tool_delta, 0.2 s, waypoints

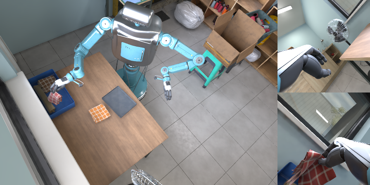R -433 1289 676, -57 69 -44, -55 -72 -43, 0, tips 13 36 125, 17 50 125, 3 51 127. L 423 1391 741, 12 77 -63, -14 64 75, 28, tips 15 -25 125, 21 -68 125, 4 -68 125. Base. Camera 1505, 12 87 48, 99 -13 0

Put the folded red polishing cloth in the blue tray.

R495509518495495504499t505524491i503485493m502489494 L500500500500500501501t500501500i500500500m500500500 B500500500
